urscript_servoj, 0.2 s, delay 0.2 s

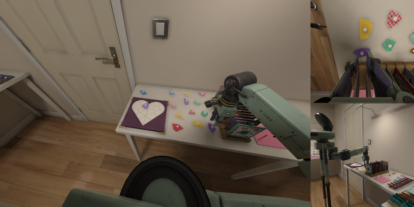R joints 92 97 -81 118 -85 97 -64, 584 -251 71, 0 -9 -100, 100 0 0, 22. Torso joints 611. Base. Head 10 48. Camera 234 14 539, 66 12 -74, 17 -98 0
servoj([1.6072, 1.6856, -1.4054, 2.0552, -1.4760, 1.7000, -1.1160])
rq_move(208)
set_torso([0.611])
set_base([0.000, 0.000, 0.0000])
set_head([0.1749, 0.8361])

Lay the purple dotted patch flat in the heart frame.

servoj([1.6127, 1.6643, -1.4503, 2.0704, -1.5248, 1.6734, -1.1165])
